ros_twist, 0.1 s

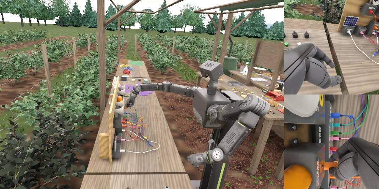R 684 -307 1037, 65 62 -43, -19 -41 -89, 0, tips 4 35 101, 13 52 106, 5 38 53, -8 36 47, -18 35 43. L 270 368 1022, -5 -75 -66, -98 -9 17, 11, tips 13 -23 105, 13 -57 106, 5 -37 62, -9 -33 55, -18 -33 50. Base. Camera 654 1234 1739, -7 -93 -35, -100 6 5

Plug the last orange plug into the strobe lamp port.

right_twist: {linear: {x: 0.005, y: -0.002, z: -0.008}, angular: {x: 0.00, y: 0.00, z: 0.00}}
right_gripper: {position: 0.000}
right_thumb: {thumb_x: -0.037, thumb_y: -0.050, thumb_z: 0.037}
right_index: {index_x: -0.020, index_y: 0.067, index_z: 0.055}
right_middle: {middle_x: 0.000, middle_y: 0.000, middle_z: 0.000}
right_ring: {ring_x: 0.000, ring_y: 0.000, ring_z: 0.000}
right_little: {little_x: 0.000, little_y: 0.000, little_z: 0.000}
left_twist: {linear: {x: 0.006, y: 0.003, z: -0.003}, angular: {x: 0.00, y: 0.00, z: 0.00}}
left_gripper: {position: 0.011}
left_thumb: {thumb_x: 0.000, thumb_y: 0.000, thumb_z: 0.000}
left_index: {index_x: 0.000, index_y: 0.000, index_z: 0.000}
left_middle: {middle_x: 0.000, middle_y: 0.000, middle_z: 0.000}
left_ring: {ring_x: 0.000, ring_y: 0.000, ring_z: 0.000}
left_little: {little_x: 0.000, little_y: 0.000, little_z: 0.000}
cmd_vel: {linear: {x: 0.000, y: 0.000}, angular: {z: 0.00}}
